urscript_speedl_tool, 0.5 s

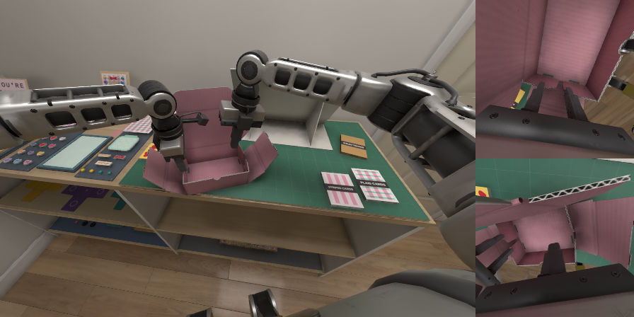R -10 306 372, -21 98 -4, 95 21 22, 0. L -169 352 339, -2 99 12, 23 12 -97, 39. Base. Head -14 45. Camera 436, 0 71 71, 100 0 0

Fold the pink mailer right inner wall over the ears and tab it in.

speedl(in_tool([-0.002, 0.202, -0.090, 0.40, -0.01, -0.01]), a=5) # right
rq_move(255) # right
speedl(in_tool([0.000, 0.000, 0.000, 0.00, 0.00, 0.00]), a=5) # left
rq_move(161) # left
set_base([0.000, 0.000, 0.000])
set_head([0.00, 0.00])
